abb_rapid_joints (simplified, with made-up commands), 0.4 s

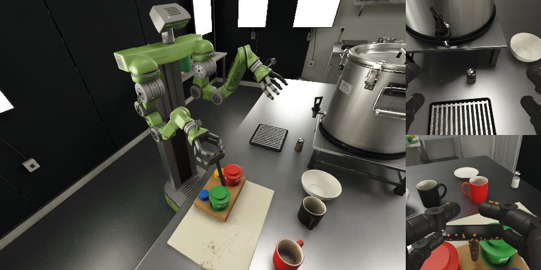R joints 0 -38 61 115 15 -77 116, 544 -225 242, 95 -11 -30, -11 -99 1, 17, tips 18 -20 142, 18 13 141, -18 40 146, -18 -40 146. L joints 8 -20 96 81 48 -132 139, 542 260 339, 78 11 -61, 14 -99 1, 110, tips 18 63 147, 18 -63 147, -18 -63 147, -18 63 147. Torso joints 705. Base. Camera 913 -609 751, -60 53 -60, 70 71 -8
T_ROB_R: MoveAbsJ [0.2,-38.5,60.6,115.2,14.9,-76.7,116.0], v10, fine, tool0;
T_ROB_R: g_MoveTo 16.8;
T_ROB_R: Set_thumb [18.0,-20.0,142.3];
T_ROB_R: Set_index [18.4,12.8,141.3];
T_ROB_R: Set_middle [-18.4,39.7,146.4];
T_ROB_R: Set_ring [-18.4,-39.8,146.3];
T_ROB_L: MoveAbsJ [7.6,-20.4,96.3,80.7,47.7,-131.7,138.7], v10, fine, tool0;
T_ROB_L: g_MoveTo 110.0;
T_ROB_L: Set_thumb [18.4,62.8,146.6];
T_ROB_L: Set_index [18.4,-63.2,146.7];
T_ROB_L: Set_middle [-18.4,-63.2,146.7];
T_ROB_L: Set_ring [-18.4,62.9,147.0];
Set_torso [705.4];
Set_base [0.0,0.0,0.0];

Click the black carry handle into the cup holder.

T_ROB_R: MoveAbsJ [0.1,-39.1,59.0,115.4,14.0,-74.5,115.4], v30, fine, tool0;
T_ROB_R: g_MoveTo 0.0;
T_ROB_R: Set_thumb [18.8,-4.5,135.4];
T_ROB_R: Set_index [18.4,-6.7,132.1];
T_ROB_R: Set_middle [-18.4,-15.7,121.2];
T_ROB_R: Set_ring [-18.4,15.7,121.1];
T_ROB_L: MoveAbsJ [7.6,-20.5,96.3,80.8,47.7,-131.7,138.7], v10, fine, tool0;
T_ROB_L: g_MoveTo 110.4;
T_ROB_L: Set_thumb [18.4,63.0,146.5];
T_ROB_L: Set_index [18.4,-63.5,146.3];
T_ROB_L: Set_middle [-18.4,-63.5,146.3];
T_ROB_L: Set_ring [-18.4,63.3,147.0];
Set_base [0.0,0.1,0.0];
